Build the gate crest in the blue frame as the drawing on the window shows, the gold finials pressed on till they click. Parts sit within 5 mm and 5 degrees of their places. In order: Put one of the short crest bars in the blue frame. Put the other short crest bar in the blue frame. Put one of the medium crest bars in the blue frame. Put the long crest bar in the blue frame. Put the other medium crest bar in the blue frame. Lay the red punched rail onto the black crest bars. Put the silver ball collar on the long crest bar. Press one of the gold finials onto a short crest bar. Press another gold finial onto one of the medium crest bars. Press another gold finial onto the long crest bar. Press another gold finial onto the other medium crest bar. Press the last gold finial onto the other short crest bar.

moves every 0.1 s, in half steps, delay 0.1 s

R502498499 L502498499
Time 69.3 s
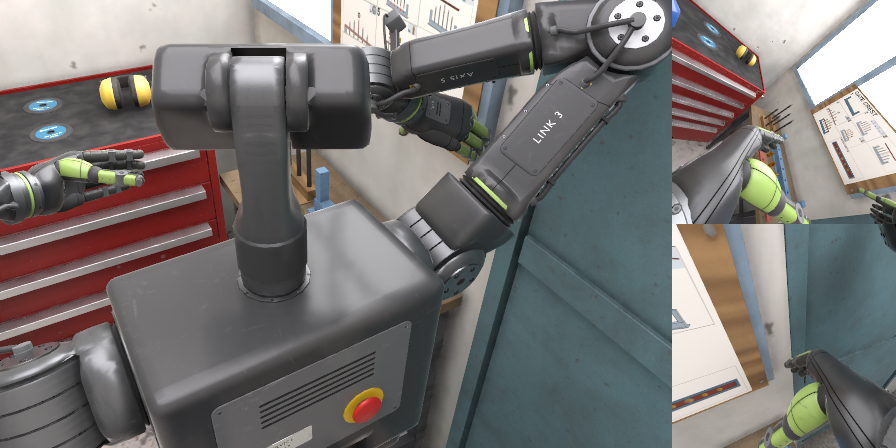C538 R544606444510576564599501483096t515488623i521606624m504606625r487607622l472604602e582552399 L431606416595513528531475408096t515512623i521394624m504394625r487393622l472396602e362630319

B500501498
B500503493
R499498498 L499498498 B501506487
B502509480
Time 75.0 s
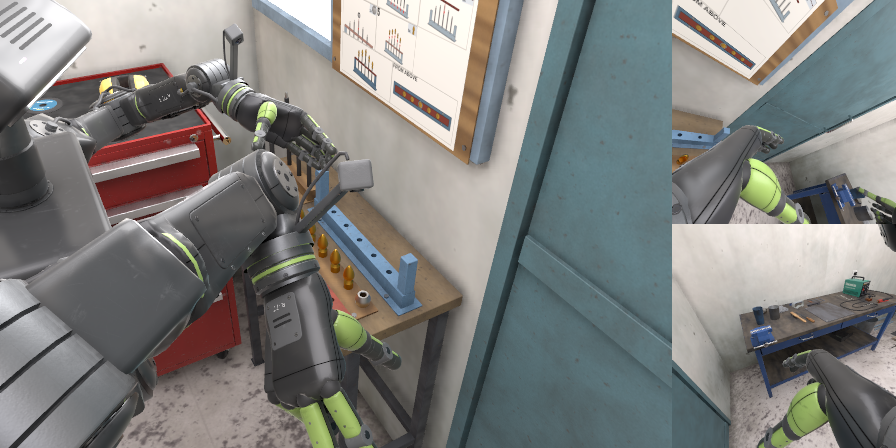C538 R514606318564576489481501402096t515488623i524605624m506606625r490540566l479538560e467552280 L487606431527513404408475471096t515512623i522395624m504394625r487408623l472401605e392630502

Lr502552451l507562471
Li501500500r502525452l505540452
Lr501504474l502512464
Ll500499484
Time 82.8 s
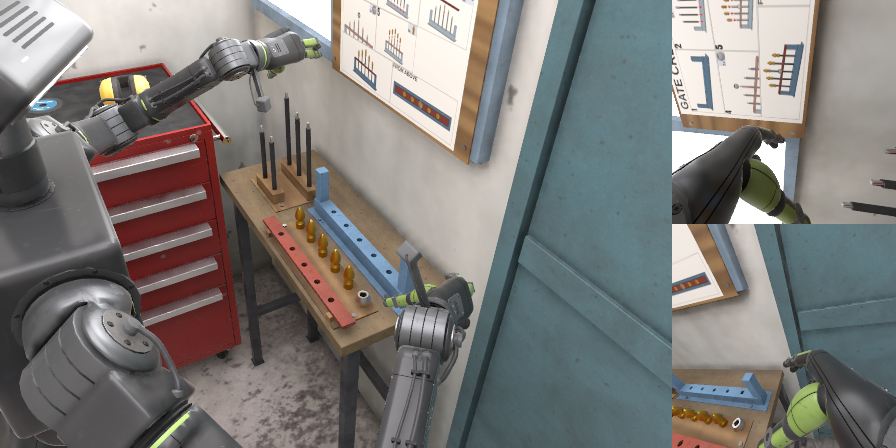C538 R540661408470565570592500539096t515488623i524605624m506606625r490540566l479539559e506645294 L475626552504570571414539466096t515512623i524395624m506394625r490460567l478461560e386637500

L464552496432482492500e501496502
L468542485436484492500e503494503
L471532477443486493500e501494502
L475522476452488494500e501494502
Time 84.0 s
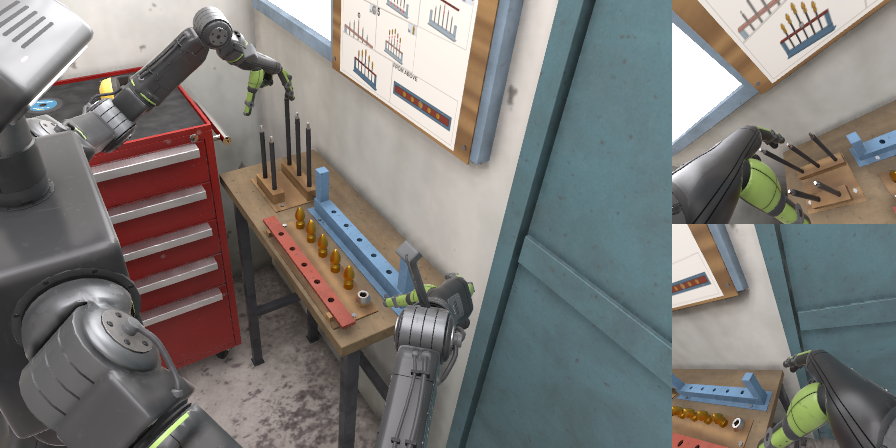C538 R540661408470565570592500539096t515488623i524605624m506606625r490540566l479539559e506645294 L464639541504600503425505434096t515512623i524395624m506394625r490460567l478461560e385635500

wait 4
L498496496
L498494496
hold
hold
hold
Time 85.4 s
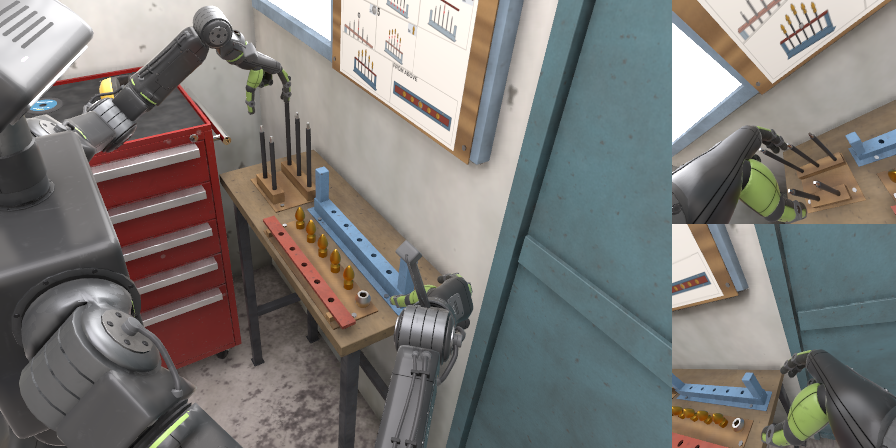C538 R540661408470565570592500539067t515505624i524586625m506589625r490540566l479539559e506645294 L464639541504600503425505434067t515495624i524415626m506411625r490460567l478461560e385634500

Rt500512500i500489500m500488500 Lt500488500i500512500m500512500
Rt500510500i500495500m500490500 Lt500489500i500510500m500512500
Rt500503500i500497500m500495500 Lt500491500i500505500m500507500
Rt500503500m500497500 Lt500498500i500503500m500505500
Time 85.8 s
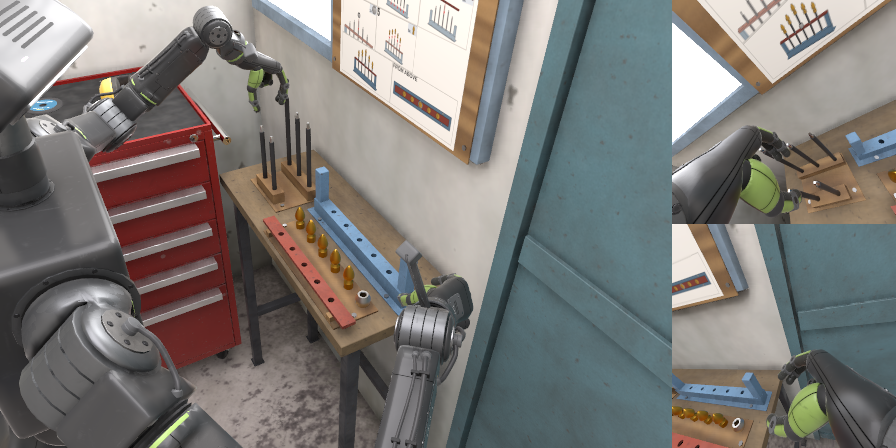C538 R540661408470565570592500539048t515515624i524578625m506578625r490540566l479539559e506645294 L464639541504600503425505434043t515483624i524426625m506423625r490460567l478461560e385634500

Rt500503500i499496500m500497500r500500499 Lt500498500m500503500
Rt500501500i500499500m500499500r500500499 Lt500497499i500503499m500503499r500500499
Ri500501500r499500500 Lt500499500i500501500m500501500
Rr500500501 Lt500495500i500502500m500503500
Ri500501500 Lt500500501i500499500m501500500
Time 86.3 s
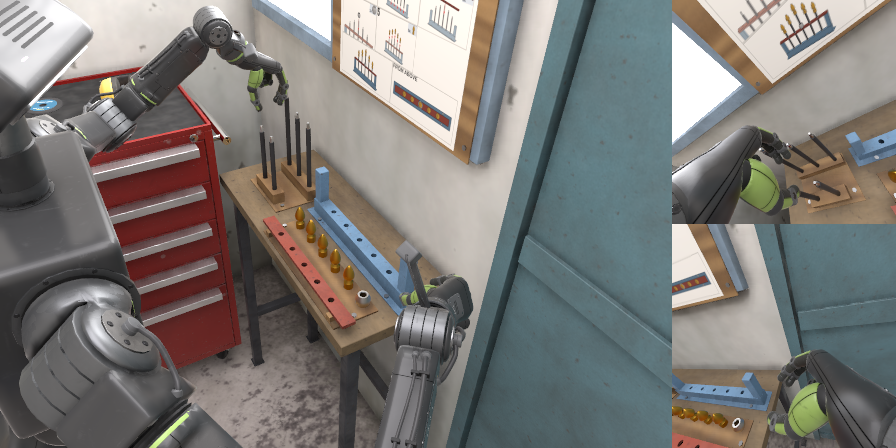C538 R540661408470565570592500539045t515516624i524577625m506577625r490540566l479539559e506645294 L464639541504600503425505434037t515479624i524428625m506427625r490460566l478461560e385634500

hold
Lt500502500m500499500
hold
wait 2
L497520493t500494500i500504500m500505500
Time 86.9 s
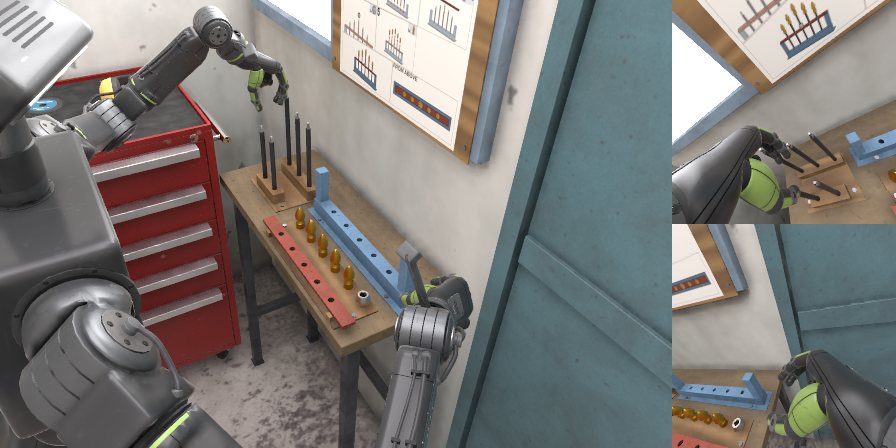C538 R540661408470565570592500539046t515516624i524577625m506577625r490540566l479539559e506645294 L464639541504600503425505434038t515480625i524427625m506427625r490460566l478461560e385634500

L497542488501500497500
L496552486t500494500i500504500m500505500
L496554486501498497500t500499500i500501500m500501500
L499554487t500492498i500503500m500503499l501500499
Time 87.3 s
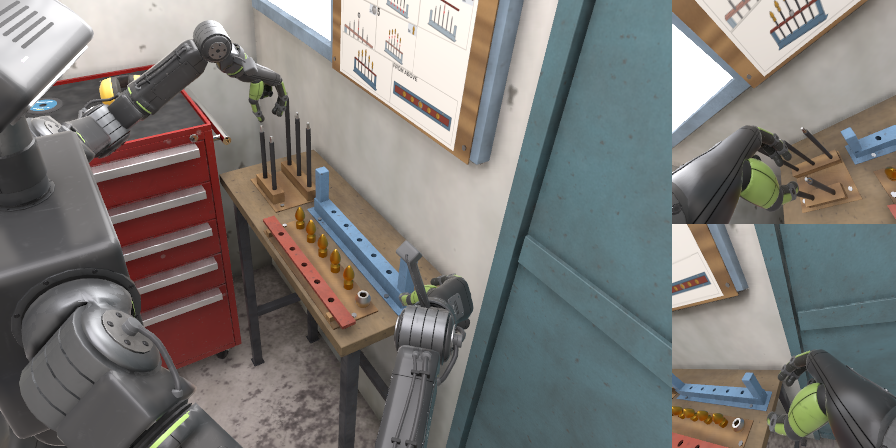C538 R540661408470564570592500539046t515516624i524577625m506577625r490540566l479539559e506645294 L464648539505600504425506434027t515474625i524431625m506432625r490460566l478461560e379639498

L498552490t500499500m500501500l501500500
L500550494t500493498m500503499l500500499
L499548498t500503501i500499501m500499501l500501500
L499544498i500500501m500500501
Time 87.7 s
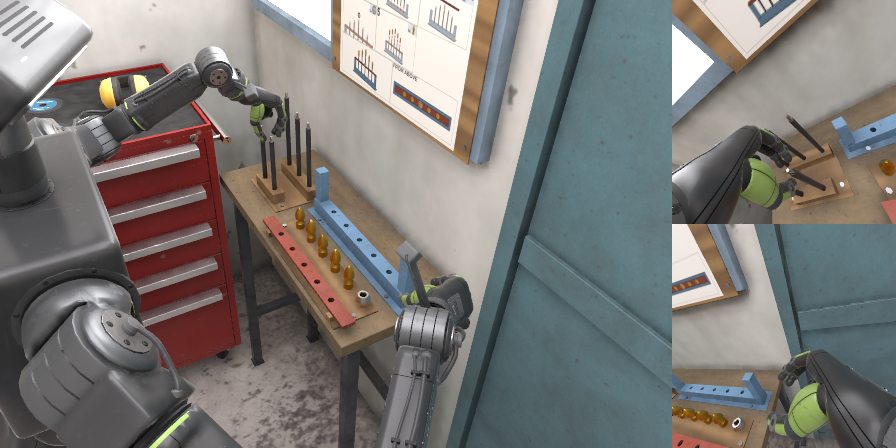C538 R540661408470565570592500539046t515516624i524577625m506577625r490540566l479539559e506645294 L464660537505600504425507434020t515469623i524434625m506434624r490460566l479461559e376644496

L499538498
L499522498
hold
L498498496
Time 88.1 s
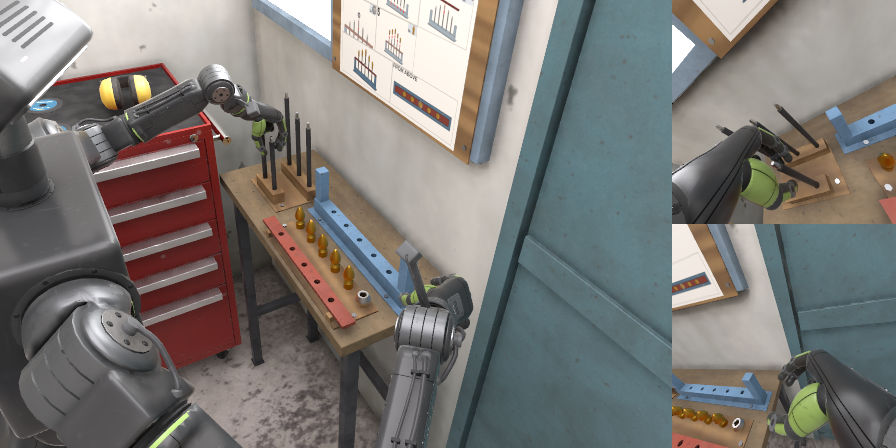C538 R540661408470565570592500539046t515516624i524577625m506577625r490540566l479539559e506645294 L464668538505600504425507434024t515473625i524434626m506434626r490460566l479461559e375646494

hold
Lt500494500i500507500m500506500
hold
Lt500494500i500508500m500506500
Lt500495499i500508499m500506499
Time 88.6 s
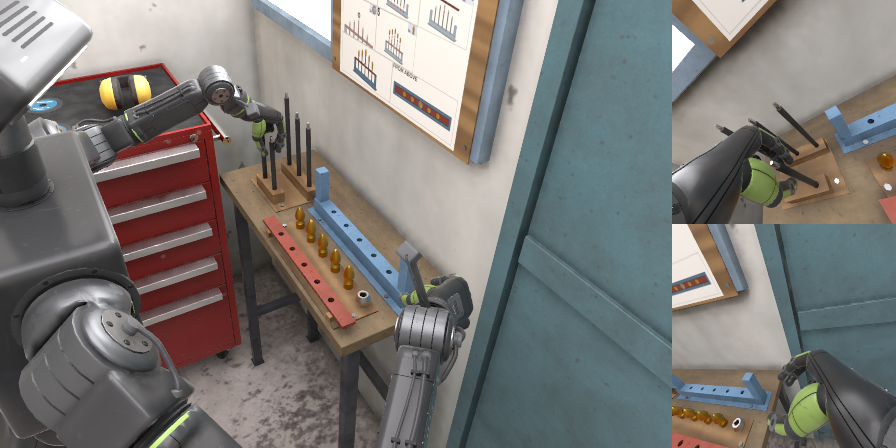C538 R540661408470565570592500539046t515516624i524577625m506577625r490540566l479539559e506645294 L464668537505600504426507434013t515468625i524440626m506439626r490460566l479461559e375646494

Lt500495500i500508500m500506500
Lt500496500i500507499m500505500
Lt500499500i499502499m500501500
L499498498t500495498i499502498m500502498
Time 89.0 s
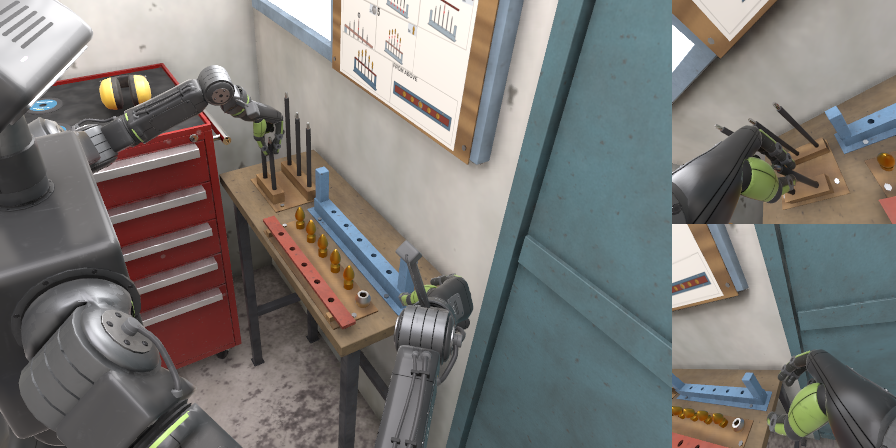C538 R540661408470565570592500539046t515516624i524577625m506577625r490540566l479539559e506645294 L464667537505600504426507434004t515465625i524448626m506444626r490460566l479461559e375646494

Lt501490496i499503498m500504497r500500497l501499498
Lt501489496i499505498m500505497
Lr500500497l501500497
Lt501490497i498506498m500506497r500500497l500500498
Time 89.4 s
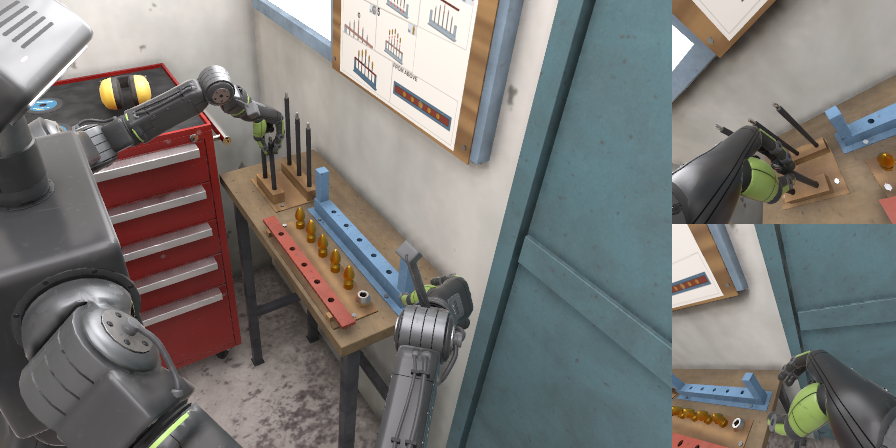C538 R540661408470565570592500539046t515516624i524577625m506577625r490540566l479539559e506645294 L464668537505600504425507434003t515463624i524447625m506444625r490460563l479461557e375646494

Ll500500498
Lr500500497l500500498
hold
Li499505498r500499498l502501499
Li499504498m499505498
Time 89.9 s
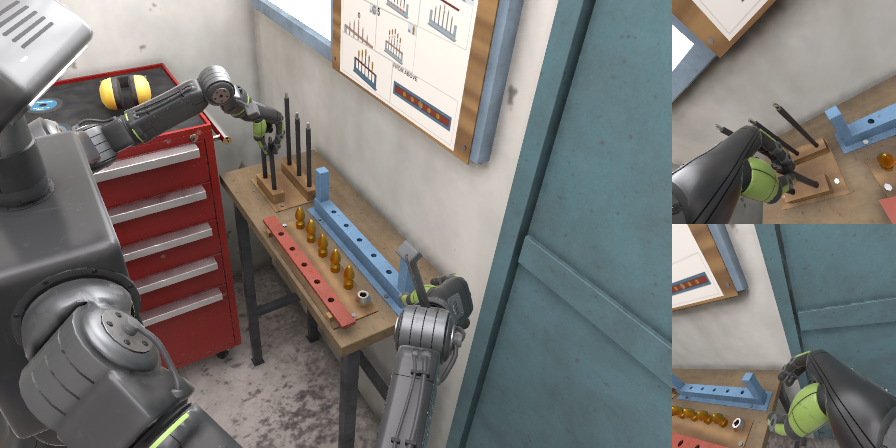C538 R540661408470565570592500539046t515516624i524577625m506577625r490540566l479539559e506645294 L464668537505600504425507434003t515463624i524448625m507444625r490460559l479461554e375646494

Li499504499l501501500
hold
hold
Lm500505498
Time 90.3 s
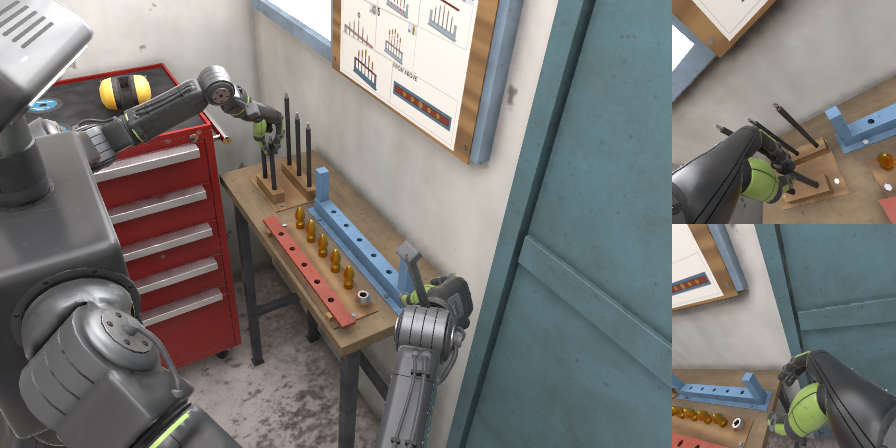C538 R540661408470565570592500539046t515516624i524577625m506577625r490540566l479539559e506645294 L464668537505600504425507434003t515463624i524447626m506443625r490460559l480462554e375646494

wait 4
L499492498
L499486498
L499476498
L499468498
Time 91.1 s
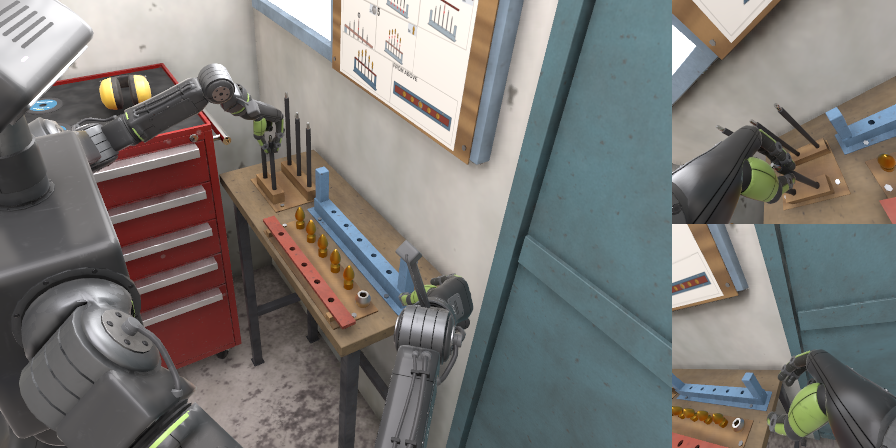C538 R540661408470565570592500539046t515516624i524577625m506577625r490540566l479539559e506645294 L464665537505600504425507434003t515463624i524447626m506443625r490460559l480462554e376645495

L500456494
L502448490
L509446481
L516448470
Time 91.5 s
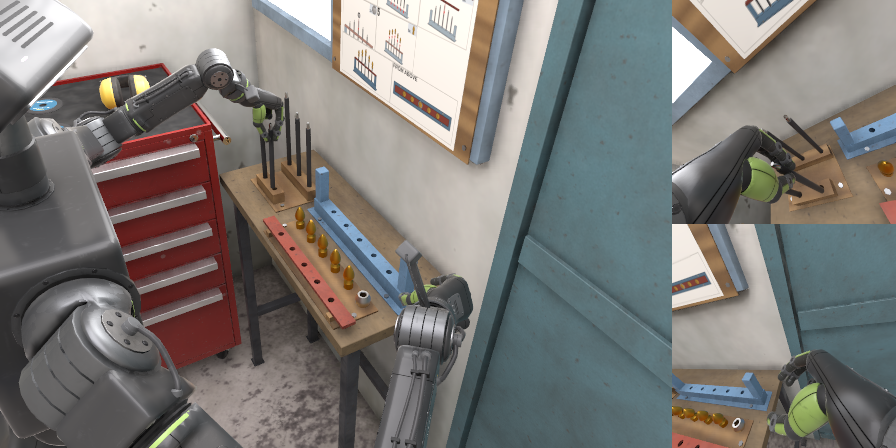C538 R540661408470565570592500539046t515516624i524577625m506577625r490540566l479539559e506645294 L465656536505600504425507434003t515463624i524447626m506443625r490460559l480462554e378642497

L522456460500502500500
L529464451499506498500
L533472449499518498500
L533480449502530499500
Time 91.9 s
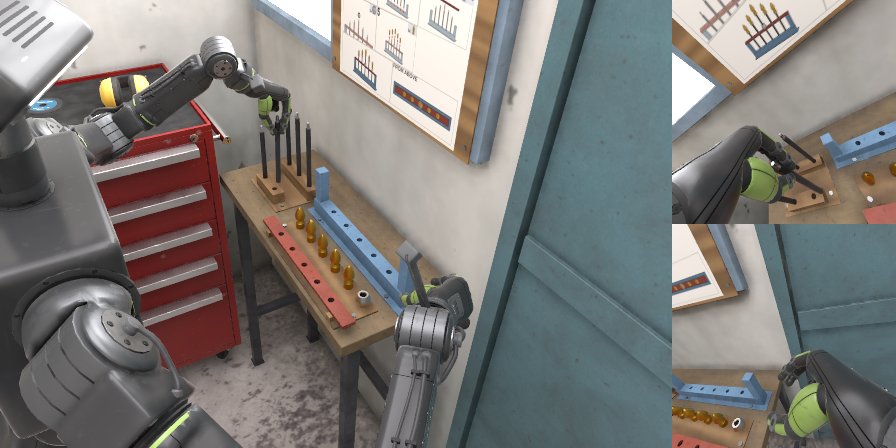C538 R540661408470565570592500539046t515516624i524577625m506577625r490540566l479539559e506645294 L472648526506600504421507439003t515463624i524447626m506443626r490460559l480462554e385641498

L533488454502536499500
L532492458499536498500
L531494465499536498500
L532498472501538497500
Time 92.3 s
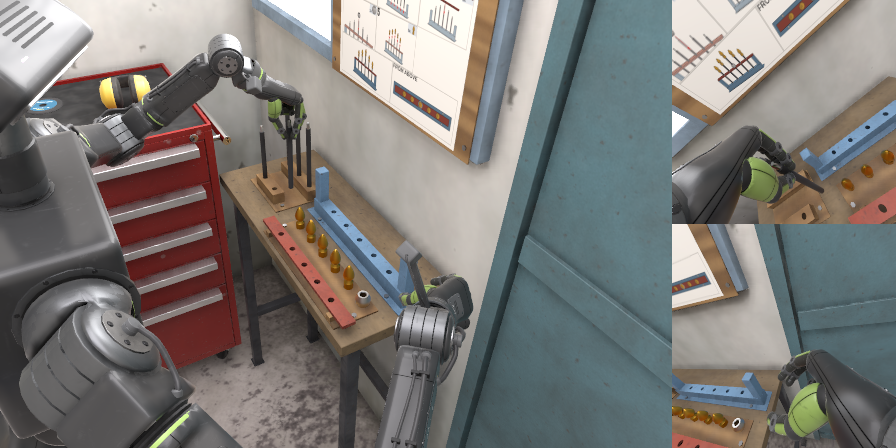C538 R540661408470565570592500539046t515516624i524577625m506577625r490540566l479539559e506645294 L479647517508600503408508462003t515463624i524447626m506443626r490460559l480462554e390642498

L535500475501538497500
L536502476499534498500
L540506481499522498500
L546510485499510498500
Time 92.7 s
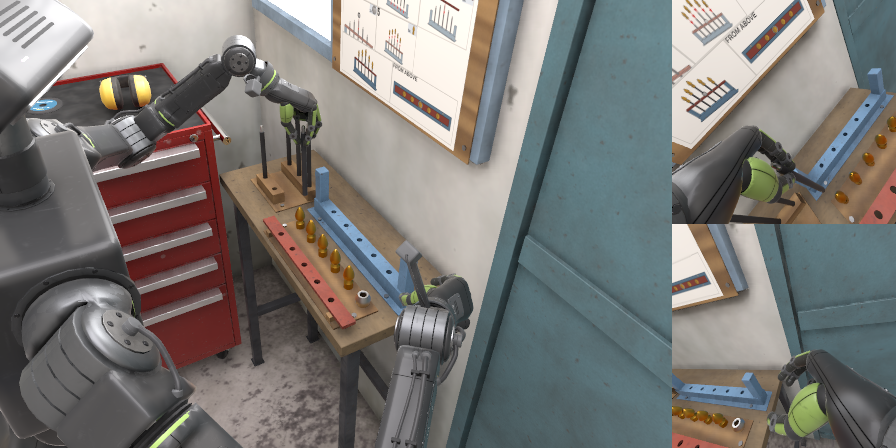C538 R540661408470565570592500539046t515516624i524577625m506577625r490540566l479539559e506645294 L489648512509600500401509486003t515463624i524447626m506443626r490460559l480462554e397643497

L548514491
L547518493502500499500
L540520498
L532518500
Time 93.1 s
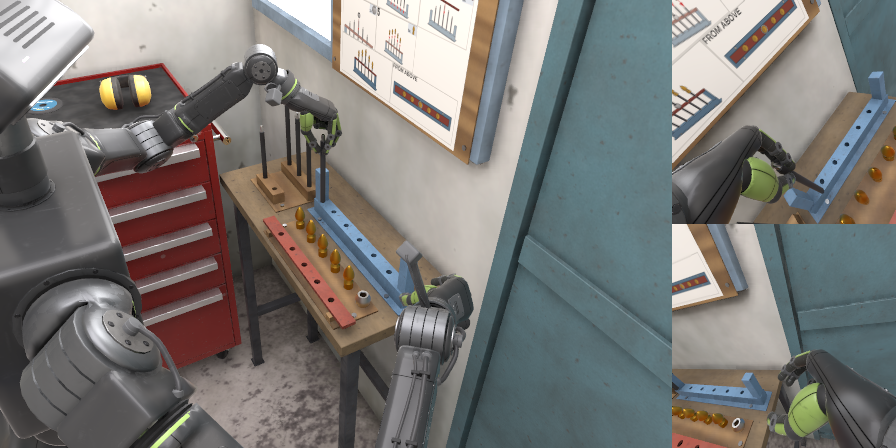C538 R540661408470564570592500539046t515516624i524577625m506577625r490540566l479539559e506645294 L499653511509600501401509487003t515463624i524447626m506443626r490460559l480462554e405644495

L522514502
L513512501
L504506500
L499502498
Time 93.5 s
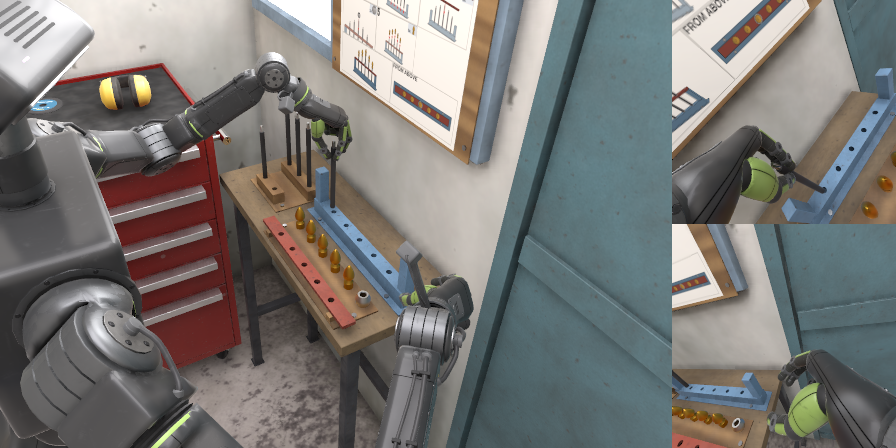C538 R540661408470564570592500539046t515516624i524577625m506577625r490540566l479539559e506645294 L502656512509600501401509487003t515463624i524447626m506443626r490460559l480462554e408645494

hold
L497498499
hold
hold
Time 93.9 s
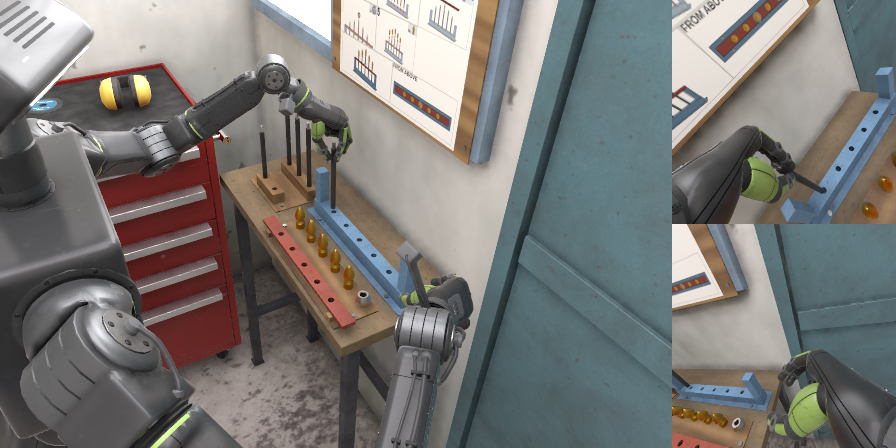C538 R540661408470564570592500539046t515516624i524577625m506577625r490540566l479539559e506645294 L502656512510600501401510487003t515463624i524447626m506443626r490460559l480462554e408645494

hold
hold
hold
L499498498
L501500497
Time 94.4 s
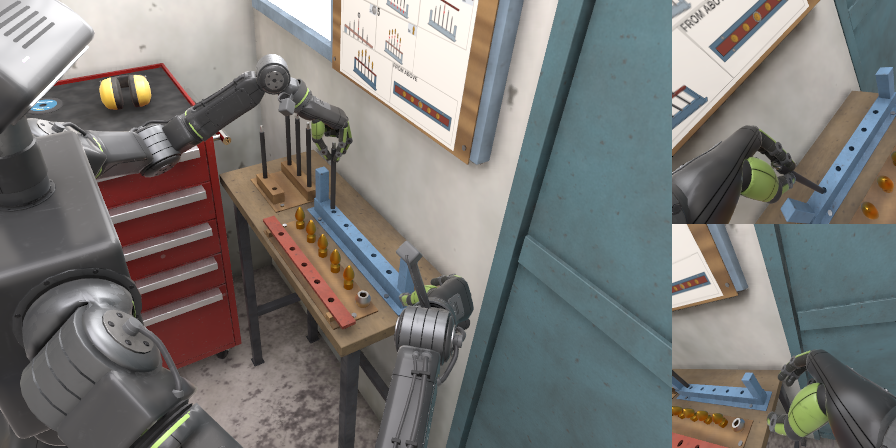C538 R540661408470564570592500539046t515516624i524577625m506577625r490540566l479539559e506645294 L502656512510600501401510487003t515463624i524447626m506443626r490460559l480462554e408645494

L503502497
L500504496
L500506496
L500506496
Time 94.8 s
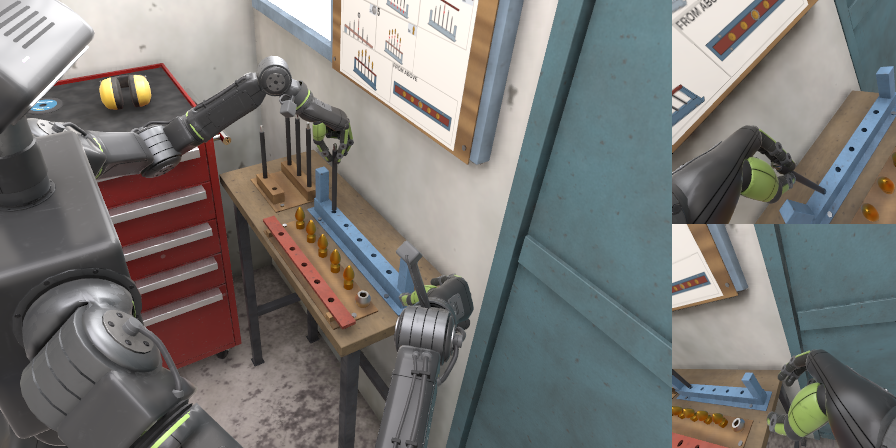C538 R540661408470564570592500539046t515516624i524577625m506577625r490540566l479539559e506645294 L503658511510600501401510487003t515463624i524447626m506443626r490460559l480462554e408646494

L499506498
L497506499
L497504499
L499502498
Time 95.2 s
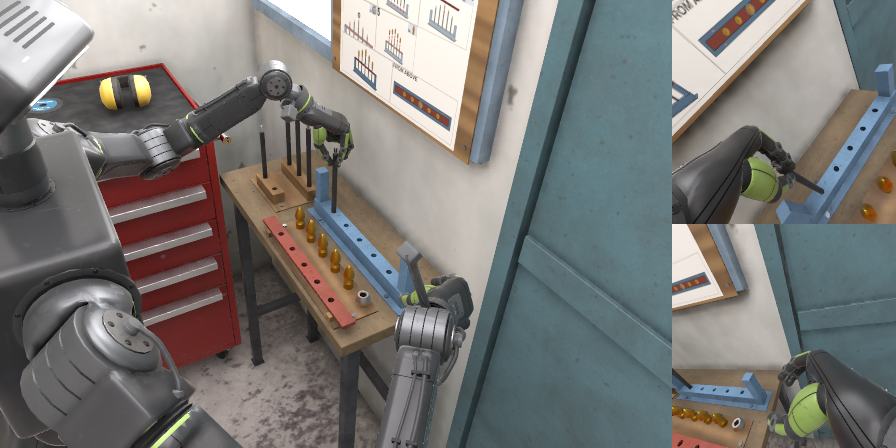C538 R540661408470564570592500539046t515516624i524577625m506577625r490540566l479539559e506645294 L503660511509600501401509487003t515463624i524447626m506443626r490460559l480462554e408647493

hold
hold
L497496499
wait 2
L496506502
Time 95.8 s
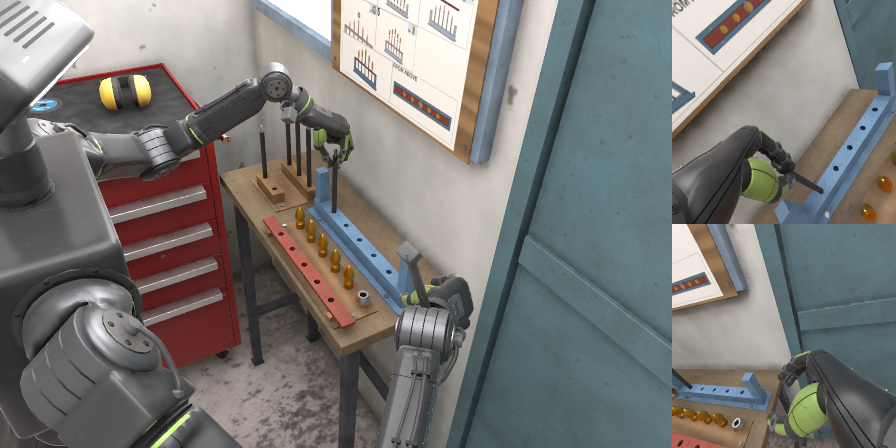C538 R540661408470564570592500539046t515516624i524577625m506577625r490540566l479539559e506645294 L503660511510600501401510487003t515463624i524447626m506443626r490460559l480462554e408647493

L494516502
L494522500
L496520500
L497518499
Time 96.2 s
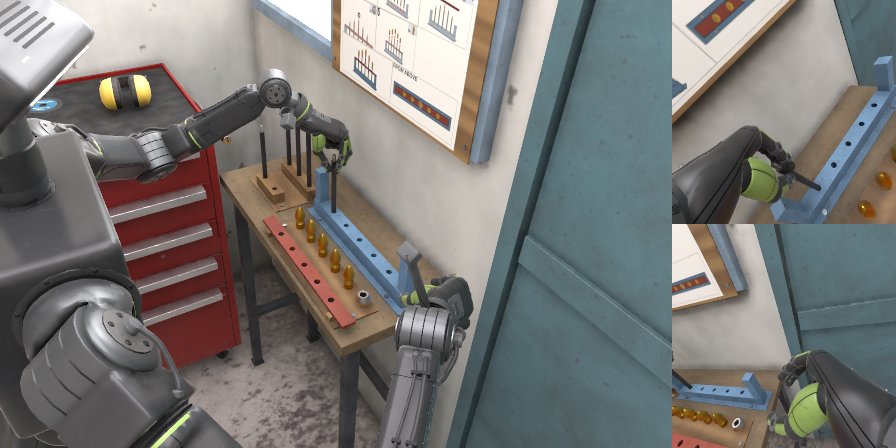C538 R540661408470564570592500539046t515516624i524577625m506577625r490540566l479539559e506645294 L502665512510600501401510487003t515463624i524447626m506443626r490460559l480462554e406649492

L499518498
L499510498
hold
hold
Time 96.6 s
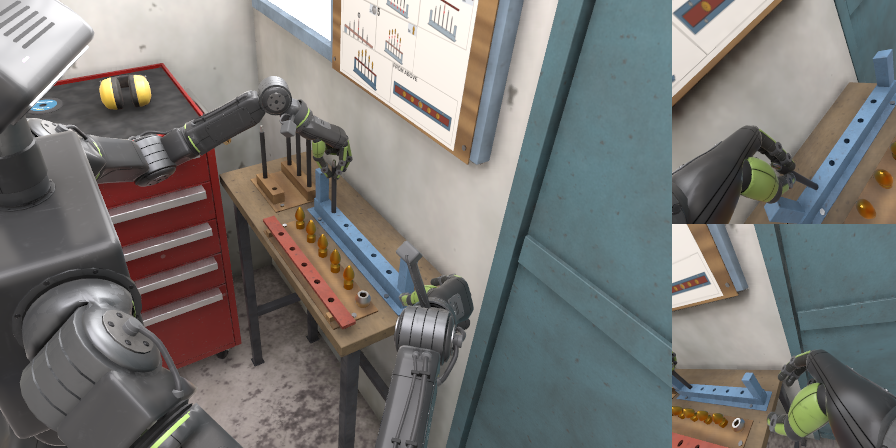C538 R540661408470564570592500539046t515516624i524577625m506577625r490540566l479539559e506645294 L502667512510600501401510487003t515463624i524447626m506443626r490460559l480462554e405650492

Lt500495499i499502499m500503499
Lt500501500i500501500m500501500
L499496498t500502500i500498500m500498500
Lt500504500i500495500m500496500
Lt500510500i501483501m500490500r500500502l500500501
Li500486499m500491499r500500504l500500502
L497496499t500505500i500493499m500495499l500499504
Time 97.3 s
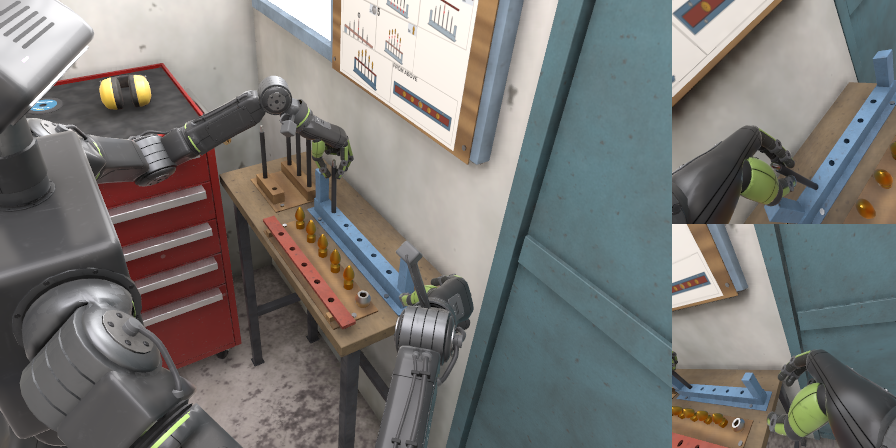C538 R540661408470564570592500539046t515516624i524577625m506577625r490540566l479539559e506645294 L502667512509600501401510487019t515470624i524436627m506436626r491460560l479462555e406650492

Lm500499500r500500504
Ll500499503
Li500501500l500500502
L499482498r499500502
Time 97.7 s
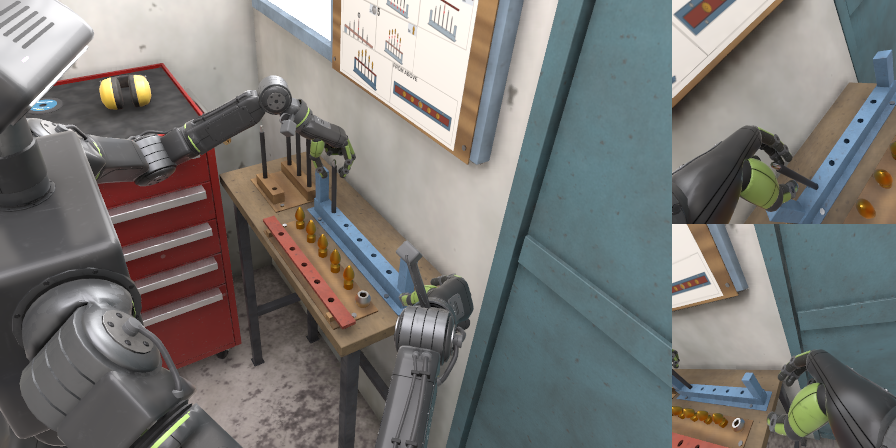C538 R540661408470564570592500539046t515516624i524577625m506577625r490540566l479539559e506645294 L502667512510600501401510487025t515473624i524433625m506433625r491460565l479461559e405650492

L499454498
L493434505500498500500r500500501
L485430511500492500500
L469442524500484500500
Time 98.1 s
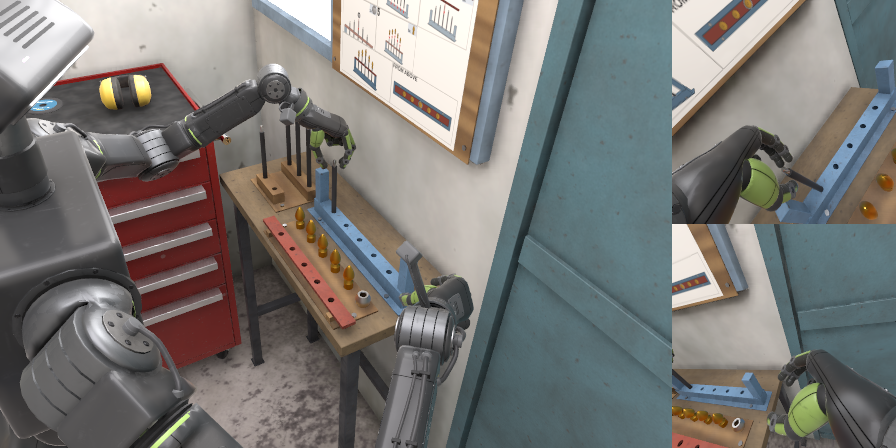C538 R540661408470564570592500539046t515516624i524577625m506577625r490540566l479539559e506645294 L501657512509600501402510485025t515473624i524434625m506433625r490460566l479461560e407645494

L448466541498472501500
L435486553499464503500
L432492554499462503500
L433492554499462503500
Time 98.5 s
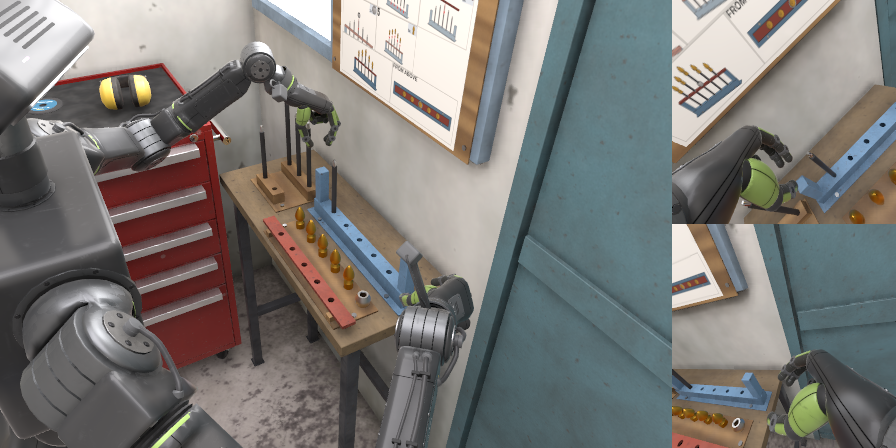C538 R540661408470564570592500539046t515516624i524577625m506577625r490540566l479539559e506645294 L490651522508600502407508464025t515473624i524434625m506433625r490460566l479461560e398643497

L435492553501462502500
L437492552501464502500
L439494551498468501500
L433500554498478501500
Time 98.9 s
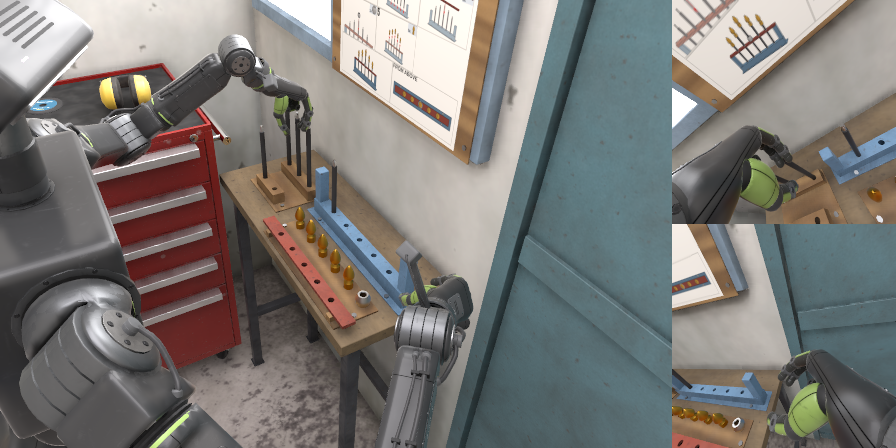C538 R540661408470564570592500539046t515516624i524577625m506577625r490540566l479539559e506645294 L475650536506600503422507437025t515473624i524434625m506433625r490460566l479461560e389641498

L424506562501490502500
L426508561
L435508553
L458506535
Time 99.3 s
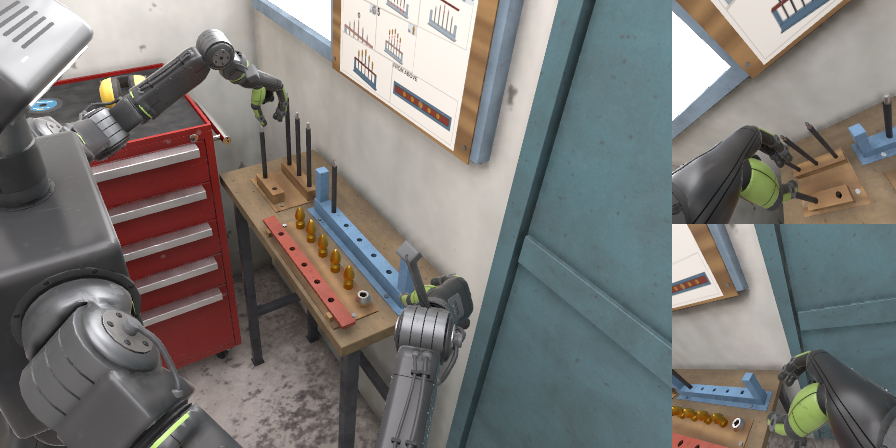C538 R540661408470564570592500539046t515516624i524577625m506577625r490540566l479539559e506645294 L461652548506600504425507434025t515473624i524434625m506433625r490460566l479461560e378638498

L482500514
hold
hold
hold
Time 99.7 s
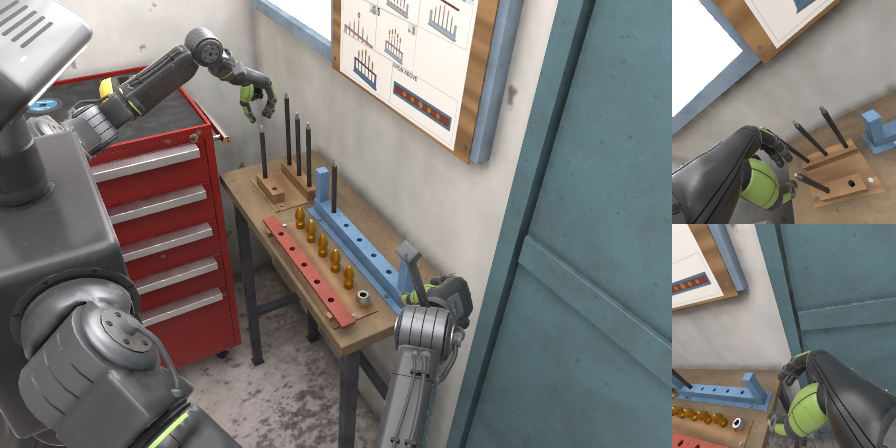C538 R540661408470565570592500539046t515516624i524577625m506577625r490540566l479539559e506645294 L457652551506600504425507434025t515473624i524434625m506433625r490460566l479461560e376637498

hold
L498498496
hold
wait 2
L499516498
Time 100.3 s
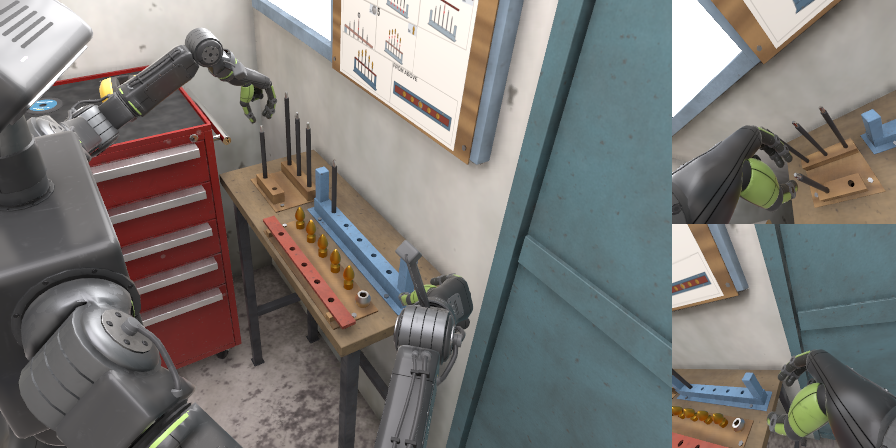C538 R540661408470565570592500539046t515516624i524577625m506577625r490540566l479539559e506645294 L457653551505600504425507434025t515473624i524434625m506433625r490460566l479461560e376637498

L497536499
L497546499
L499546498
L501544497
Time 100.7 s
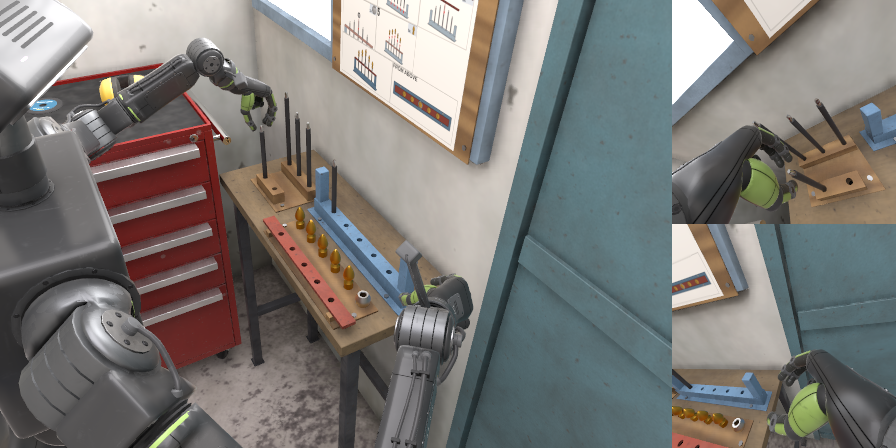C538 R540661408470565570592500539046t515516624i524577625m506577625r490540566l479539559e506645294 L457661551506600504425507434025t515473624i524434625m506433625r490460566l479461560e374641496

L499538498
L498522496
hold
hold
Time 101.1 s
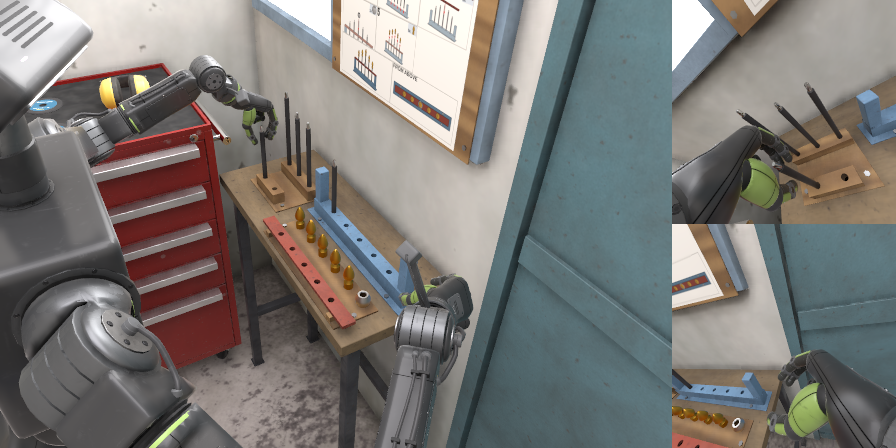C538 R540661408470565570592500539046t515516624i524577625m506577625r490540566l479539559e506645294 L457668551505600504425506434025t515473624i524434625m506433625r490460566l479461560e374643495

hold
Lt500496500i500505500m500505500
hold
Lt500496500i500505500m500506500
Lt500496500i500505500m500506500
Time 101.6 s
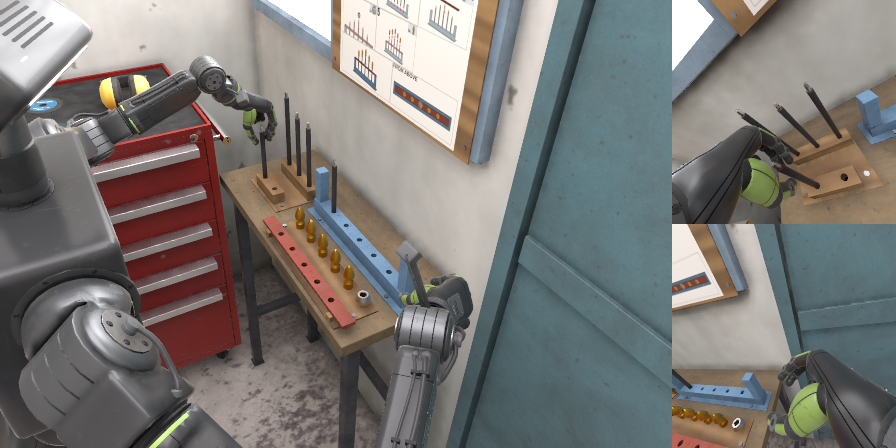C538 R540661408470565570592500539046t515516624i524577625m506577625r490540566l479539559e506645294 L457668551505600504425507434016t515469624i524439625m506438626r490460566l479461560e374643495

Li500505500m500505500
Lt500496500i500505500m500506500
Lt500496500i500505500m500506500
Lt500496500i500505500m500506500
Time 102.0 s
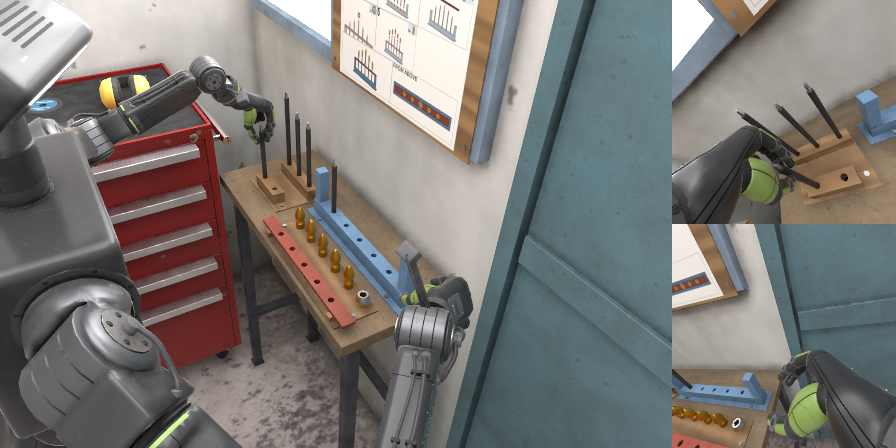C538 R540661408470565570592500539046t515516624i524577625m506577625r490540566l479539559e506645294 L457668551505600504425507434006t515466624i524444626m506445626r490460566l479461560e374643495

Lt500499500i499503500m500501499
Lt500495498i499502499m500502498r500500499l500500499
Lt501490496i498503498m500504497r500500497l500500498
Lt501489497l501500497
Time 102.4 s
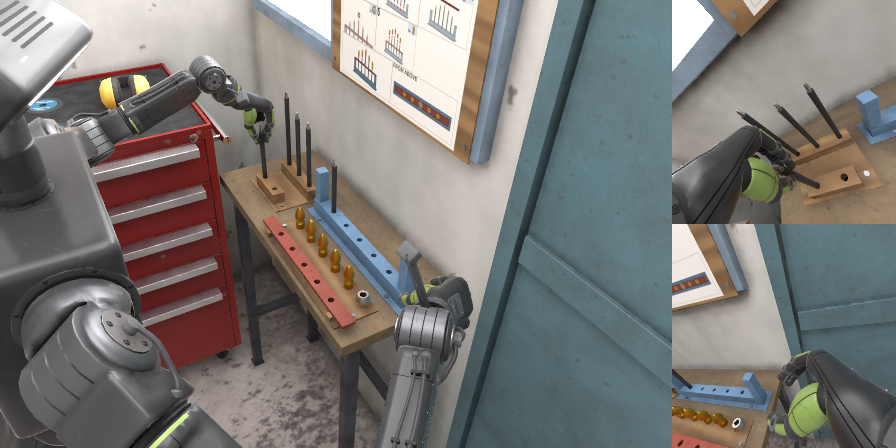C538 R540661408470565570592500539046t515516624i524577625m506577625r490540566l479539559e506645294 L457668551505600504425506434004t515465624i524446626m506446625r490460565l479461559e374643495

Lt501492498m500504498r500500497
Lt500493498r500500497l501499497
Lr500500497
Lr500500497l500500498
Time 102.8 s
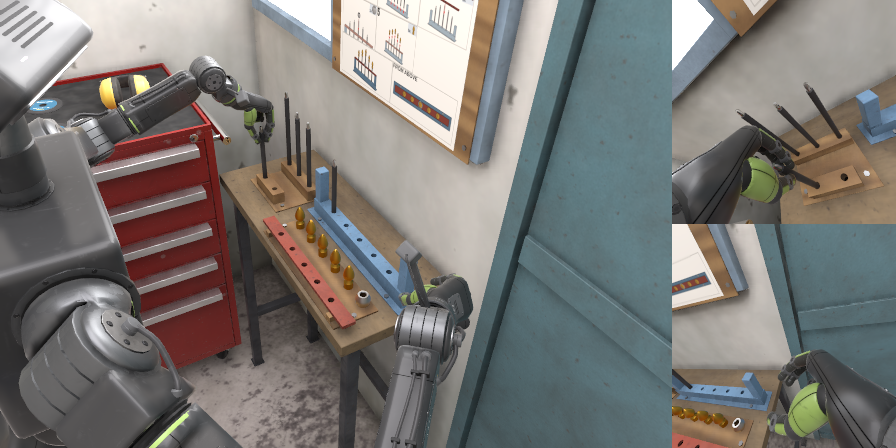C538 R540661408470565570592500539046t515516624i524577625m506577625r490540566l479539559e506645294 L457668551505600504425506434004t515464624i523445625m507446625r491460560l479460555e374643495

Lr500500497l500500498
Ll501501500
Ll501501500
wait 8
L499494498
L499488498
L499476498
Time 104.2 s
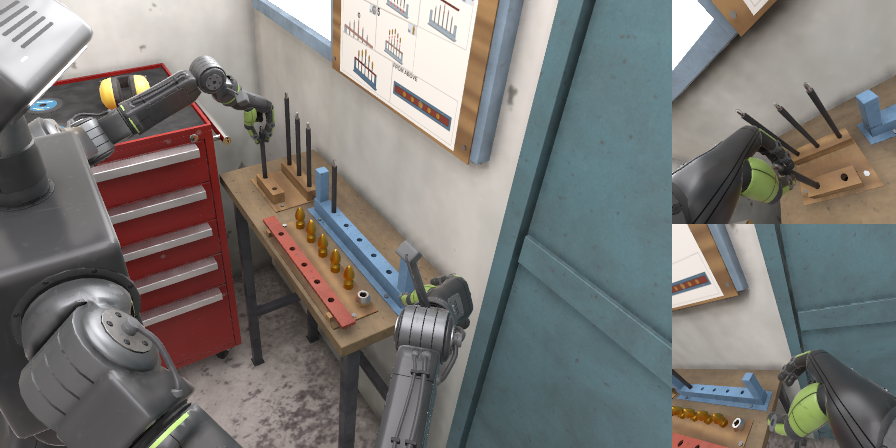C538 R540661408470565570592500539046t515516624i524577625m506577625r490540566l479539559e506645294 L457667551505600504425506434004t515465624i523445625m507446625r491460558l479461554e374643496

L498466496
L501456493
L504450488
L509446479
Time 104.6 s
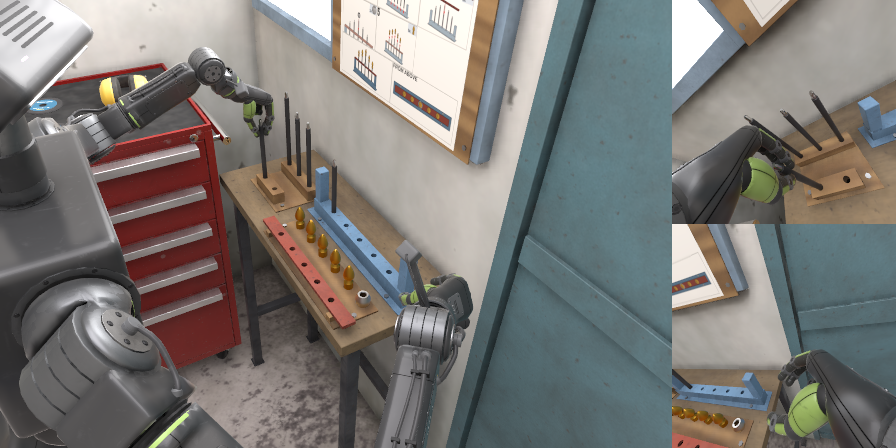C538 R540661408470565570592500539046t515516624i524577625m506577625r490540566l479539559e506645294 L457660551506600504425507434004t515465624i523445625m507446625r491460558l479461554e375640497

L515448468
L524454453
L532462441
L540470429500508500500
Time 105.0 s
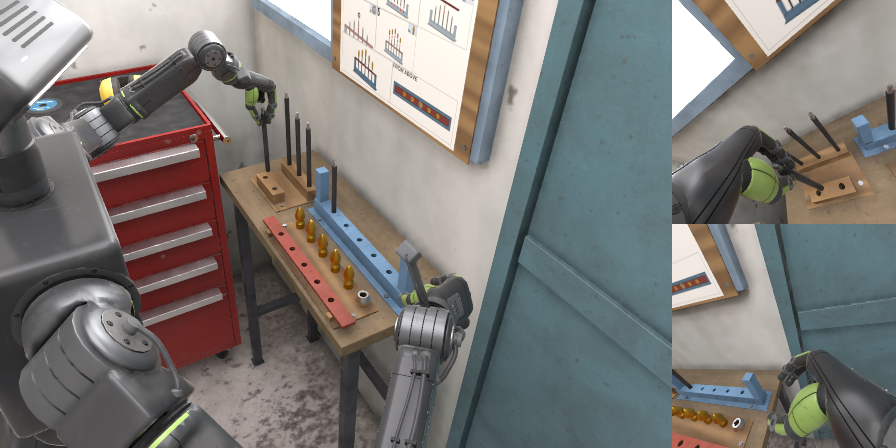C538 R540661408470565570592500539046t515516624i524577625m506577625r490540566l479539559e506645294 L462650543506600504425507434004t515465624i523445625m507446625r491460558l479461554e379638498

L547478420500516500500
L551486414499522498500
L552490411501524497500
L554494411502526499500
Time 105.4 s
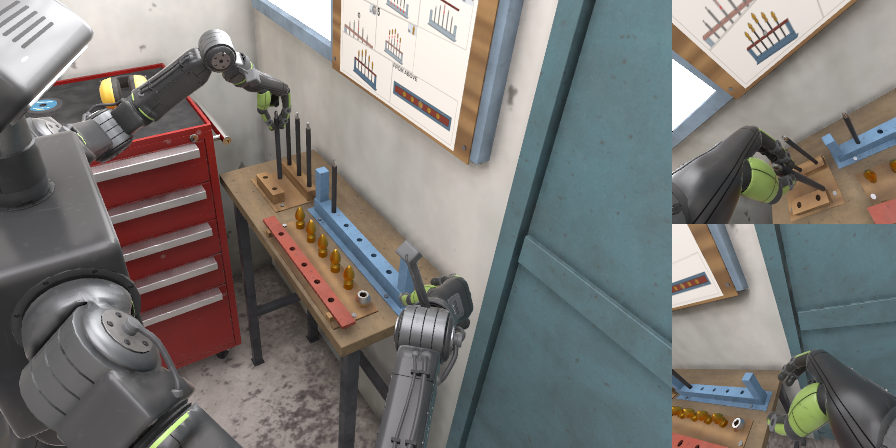C538 R540661408470565570592500539046t515516624i524577625m506577625r490540566l479539559e506645294 L474646523507600504416508446004t515465624i523445625m507446625r491460558l479461554e386641498

L555496412500526500500
L556496412499526498500
L556496412499526498500
L556496410499526498500
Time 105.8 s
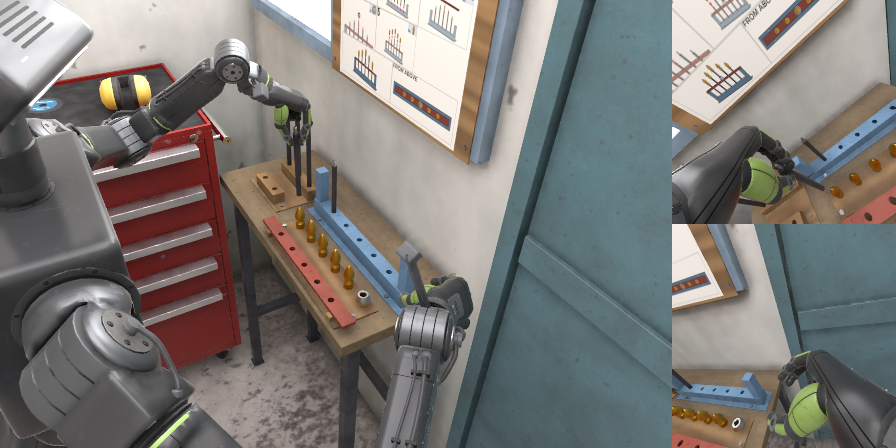C538 R540661408470565570592500539046t515516624i524577625m506577625r490540566l479539559e506645294 L485646506508600503408508461004t515465624i523445625m507446625r491460558l479461554e397644497

L555496412499526498500
L555498412500526500500
L555498412500524500500
L555498414499524498500
